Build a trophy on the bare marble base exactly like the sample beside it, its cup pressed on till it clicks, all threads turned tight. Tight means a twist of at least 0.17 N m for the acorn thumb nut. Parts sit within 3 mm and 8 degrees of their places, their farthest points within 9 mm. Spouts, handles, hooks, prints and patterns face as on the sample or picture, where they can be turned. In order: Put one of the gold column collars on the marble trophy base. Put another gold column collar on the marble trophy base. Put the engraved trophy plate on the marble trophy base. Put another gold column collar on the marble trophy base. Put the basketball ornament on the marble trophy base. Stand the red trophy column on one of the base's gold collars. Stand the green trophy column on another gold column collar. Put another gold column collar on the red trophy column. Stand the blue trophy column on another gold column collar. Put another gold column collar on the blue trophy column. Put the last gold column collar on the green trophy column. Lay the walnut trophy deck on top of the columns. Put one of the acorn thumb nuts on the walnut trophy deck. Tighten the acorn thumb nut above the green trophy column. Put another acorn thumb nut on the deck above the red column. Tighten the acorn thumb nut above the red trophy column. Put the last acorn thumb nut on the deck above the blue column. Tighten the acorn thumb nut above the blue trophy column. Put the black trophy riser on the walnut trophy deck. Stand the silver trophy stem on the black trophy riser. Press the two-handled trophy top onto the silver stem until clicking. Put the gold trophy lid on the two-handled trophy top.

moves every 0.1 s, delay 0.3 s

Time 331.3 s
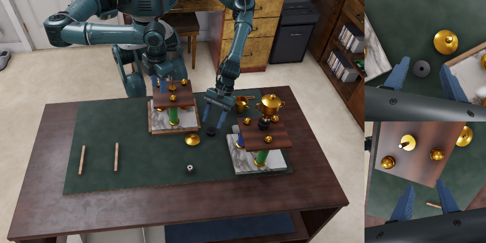C549 R480678441500600500569500427038e405625450 L529714430472585455415500552052e561647525

R515505500500467500500e514501499
R514509500500470500500
R511517500500476500500
R508524500500482500500
R504525500500490500500
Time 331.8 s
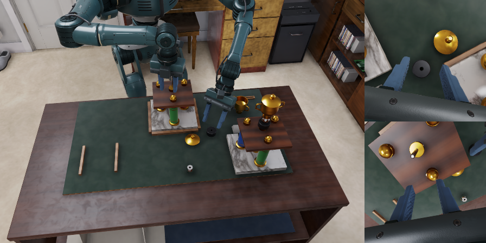C549 R487679441500600500597500477038e414625449 L529714430472585455415500552052e561647525

R502521500500497500474
R500513500
hold
hold
hold
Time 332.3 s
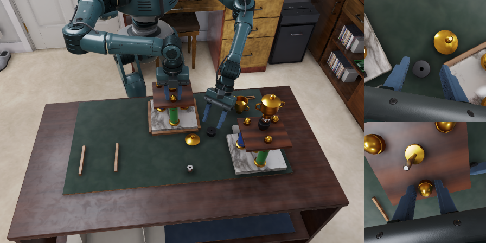C549 R491690441500600500600500504033e418631449 L529714430472585455415500552052e561647525

hold
R500500500500515499500
R500500500499531499500
R500500500499541500500
R500500500500546500500
R499500499500552499500
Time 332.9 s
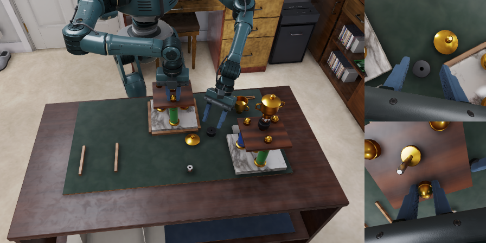C549 R491691442500600500599500489023e417631449 L529714430472585455415500552052e561647525

R499500500500552499500e501496500
R499501500500550500500
R499500501500547500500
R499500501499541500500
R499500501500531500500
